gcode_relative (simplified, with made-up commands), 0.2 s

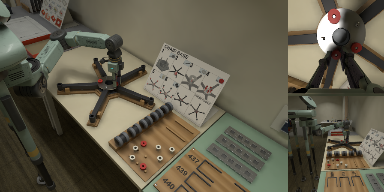R 629 -106 81, 0 -1 -100, 85 53 -1, 26. Base. Camera 40 -884 828, 55 51 -66, 71 -70 6

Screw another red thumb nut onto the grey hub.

G91 G1 X0.1 Y-0.4 Z0.0 A0.1 B-0.3 C-0.1 S16.4
